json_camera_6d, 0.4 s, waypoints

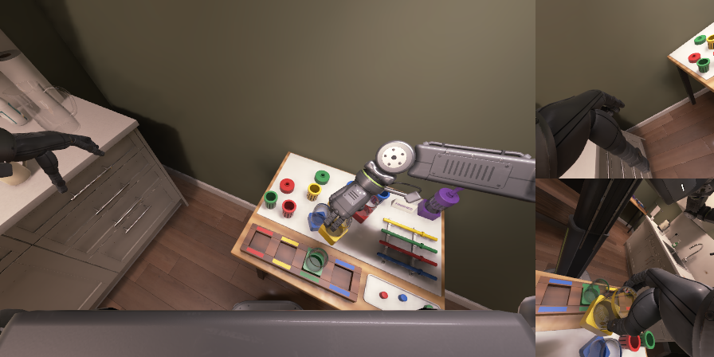R 187 108 530, 0 57 82, -85 44 -30, 47, tips 13 9 105, 20 69 105, 4 69 105, -8 34 48, -18 34 43. L -390 -20 430, 0 57 82, -26 79 -56, 81, tips 13 10 103, 18 -89 104, 3 -90 105, -11 -90 102, -24 -88 86. Base. Head 0 55. Camera 1560, 0 -57 -82
{"right": {"position": [0.187, 0.108, 0.530], "rotation": [0.531, 0.694, -0.486, -0.847, 0.436, -0.303], "gripper": 0.047, "thumb": [0.013, 0.009, 0.105], "index": [0.020, 0.069, 0.105], "middle": [0.004, 0.069, 0.105], "ring": [-0.008, 0.034, 0.048], "little": [-0.018, 0.034, 0.043]}, "left": {"position": [-0.390, -0.020, 0.430], "rotation": [0.966, 0.214, -0.146, -0.259, 0.790, -0.556], "gripper": 0.081, "thumb": [0.013, 0.010, 0.103], "index": [0.018, -0.089, 0.104], "middle": [0.003, -0.090, 0.105], "ring": [-0.011, -0.090, 0.102], "little": [-0.024, -0.088, 0.086]}, "base": [0.000, 0.000, 0.000], "head": [0.000, 0.960]}

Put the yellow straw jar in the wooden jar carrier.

{"right": {"position": [0.081, 0.122, 0.507], "rotation": [0.771, 0.524, -0.361, -0.636, 0.627, -0.450], "gripper": 0.033, "thumb": [0.016, 0.047, 0.093], "index": [0.018, 0.050, 0.102], "middle": [0.004, 0.049, 0.100], "ring": [-0.008, 0.034, 0.048], "little": [-0.018, 0.034, 0.043]}, "left": {"position": [-0.390, -0.020, 0.430], "rotation": [0.967, 0.211, -0.145, -0.256, 0.791, -0.555], "gripper": 0.081, "thumb": [0.013, 0.010, 0.103], "index": [0.018, -0.089, 0.104], "middle": [0.003, -0.090, 0.105], "ring": [-0.011, -0.090, 0.102], "little": [-0.024, -0.088, 0.086]}, "base": [0.000, 0.000, 0.000], "head": [0.006, 0.959]}
